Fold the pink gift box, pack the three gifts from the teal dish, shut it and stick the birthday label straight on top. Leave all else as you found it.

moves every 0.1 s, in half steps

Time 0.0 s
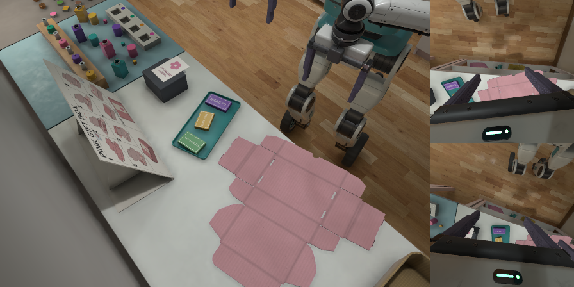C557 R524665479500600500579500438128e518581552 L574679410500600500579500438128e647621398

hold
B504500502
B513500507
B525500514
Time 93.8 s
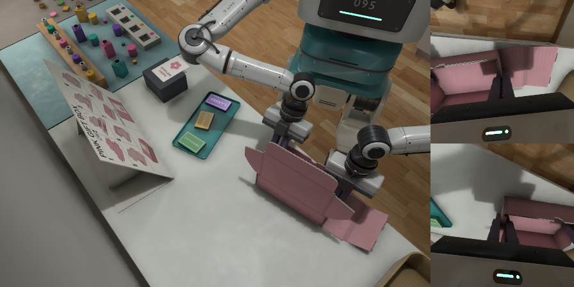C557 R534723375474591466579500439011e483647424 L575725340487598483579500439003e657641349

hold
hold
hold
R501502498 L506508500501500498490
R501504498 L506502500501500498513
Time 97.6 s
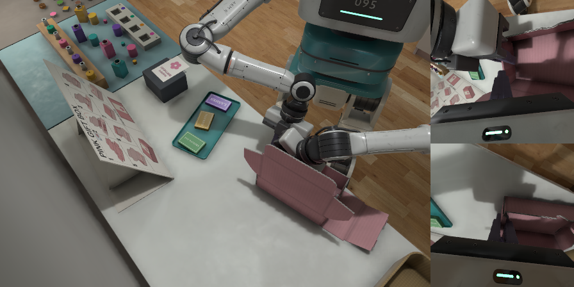C557 R534723375474590466579500439008e483647424 L529710370455582535564557448000e634651354

hold
hold
R500512500501500498505
hold
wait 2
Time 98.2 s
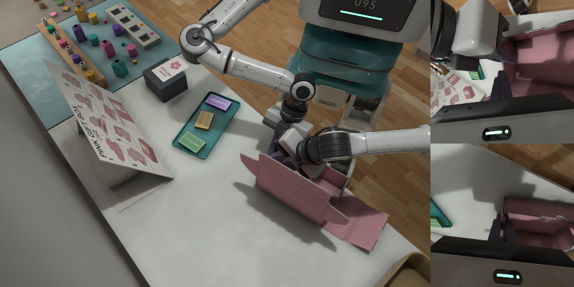C557 R534723375474590466579500439009e483647424 L529710371455582535564557449000e634651354

R500512500500500500505
hold
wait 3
R500512500501500498508
hold
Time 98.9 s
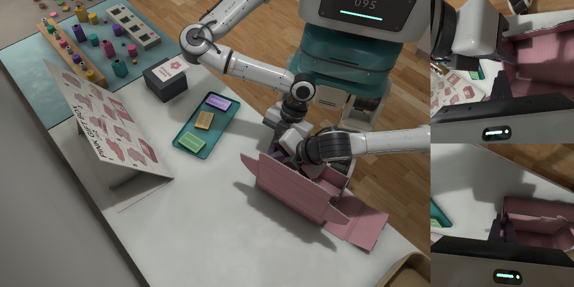C557 R534723375474590466579500438009e483648424 L529710371455582535564557449000e634651354

hold
hold
hold
hold
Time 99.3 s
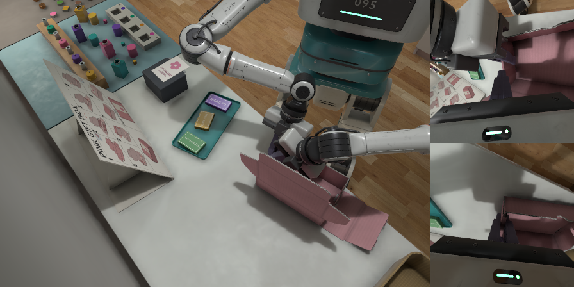C557 R534723375474590466579500438009e483648424 L529710371455582535564557449000e634651354

hold
hold
hold
hold
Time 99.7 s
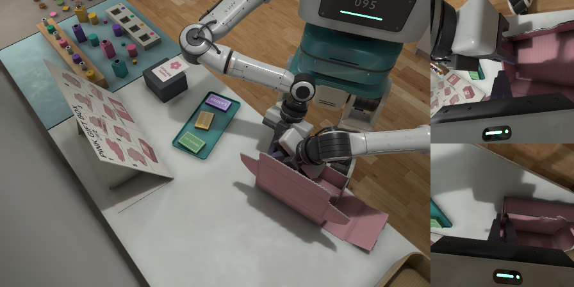C557 R534723375474590466579500438009e483648424 L529710370455582535564557449000e634651354

hold
hold
hold
hold
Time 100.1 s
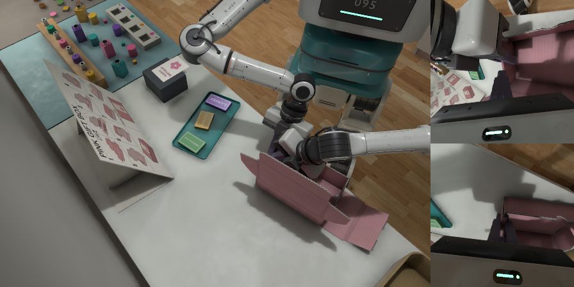C557 R534723375474590466579500438009e483648424 L529710370455582535564557449000e634651354

hold
hold
hold
hold
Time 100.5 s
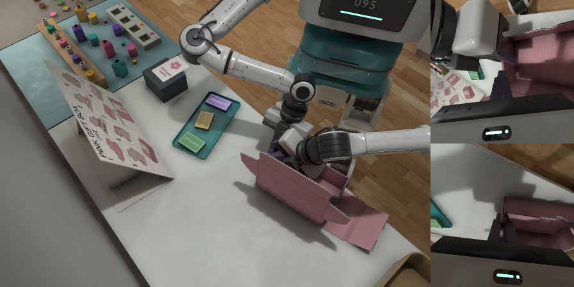C557 R534724375474590466579500438009e483648424 L529710370455582535564557449000e634651354

hold
hold
L506544494
L506546494
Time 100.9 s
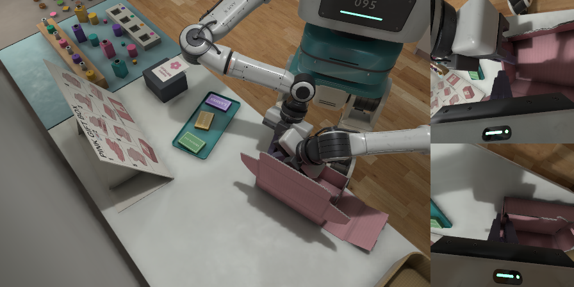C557 R534724375474590466579500438009e483648424 L529710370455582535564557449000e634651354

hold
hold
L506536496
L506526496
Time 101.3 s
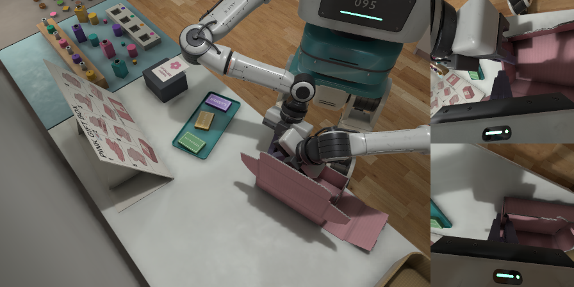C557 R534724375474590466579500438009e483648424 L529710370455582535564557449000e634651354

L503516497
L503508499
L503506499
hold
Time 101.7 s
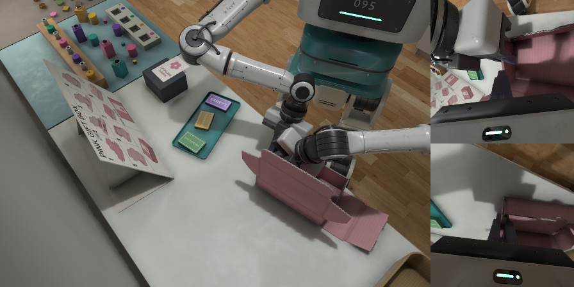C557 R534724375474590466579500438009e483648424 L529710370456583534566555449000e634650354

L503506499
hold
R500508500500498500511
hold
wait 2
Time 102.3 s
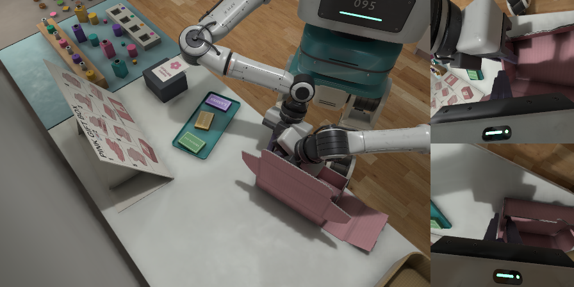C557 R534725375474590466579500439020e483648424 L529710370457583534566555448000e633650354

R500500500500500500500 L503504499
R500492500 L503492497
R503482499500502500500 L509480493499500497500
R504476501 L532474477495500492500
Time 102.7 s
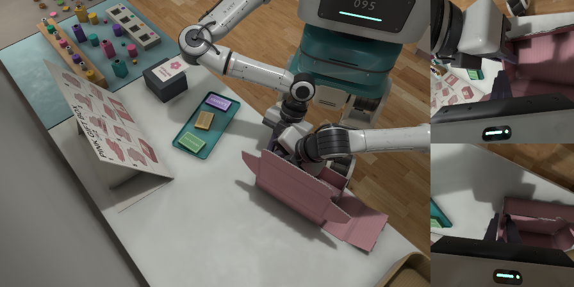C557 R534723375474590466579500438020e483647424 L530708370458584534566554448000e634649353

R505474504 L559474460490500488500
R504474506 L577480447485500482500
R504476506503500499500 L587488442482500479500
R502476505 L591496443480502474500
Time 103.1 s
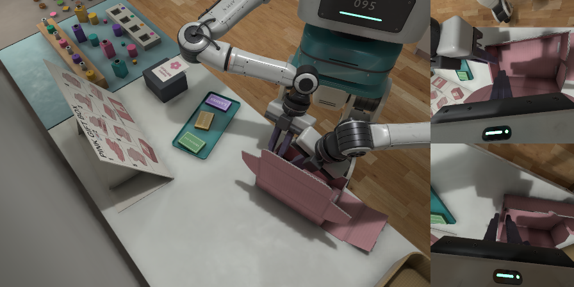C557 R535717376474591467579500438020e483644423 L546703359468592525572540443000e642641350

R503474503503500497500 L593502444479502471500e529456491
R501474503503500497500 L592504446475500470500
R501474503505502498500 L592504446475500470500
R500478500512502496500 L587504448480500474500
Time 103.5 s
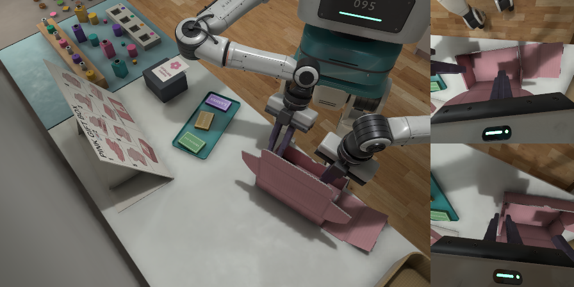C557 R536711377476592470578500438020e482641423 L567703348490599507578512438000e648632348

R499484497522502493497 L577506447484500479500
R498490493536502490500 L561512448491500488500
R497494490545504487500 L549516452
R499496491543504488500 L540516459501500498500
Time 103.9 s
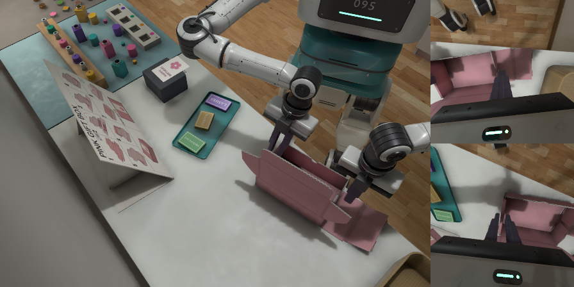C557 R535708375482598495577511437017e484638420 L581706337500600501578501438000e656631348

R498496493533502491483 L528512470
R499498497517500495500 L514506484
R500500500504500499500
hold
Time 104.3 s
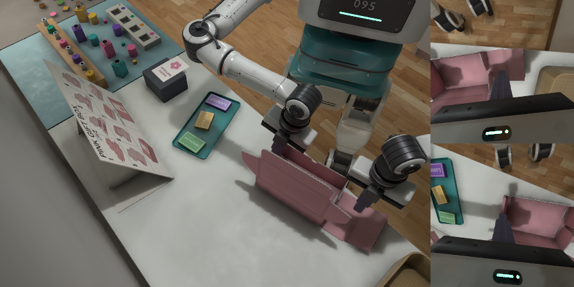C557 R535707374486598511577517439000e488638417 L586707332500600501578500438000e658631349

R500502500498500499500 L503500499
R500504500496500494500 L518506485
R500508500493500491500 L538512471
R500510500488500487500 L555518460
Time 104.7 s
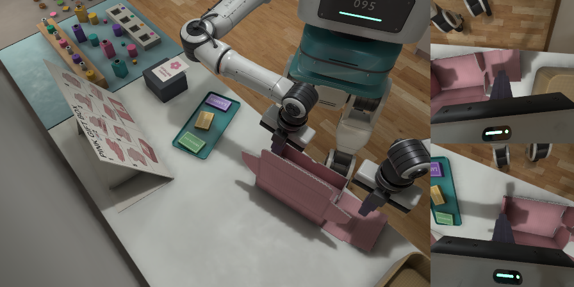C557 R535708374490599508578513439000e486639419 L590708329500600501578500438000e662632349

R500512500485500482500 L565524455
R498516499487500483500 L560528458
R500516500490500488500 L547530464
R500514500493500491500 L534526472
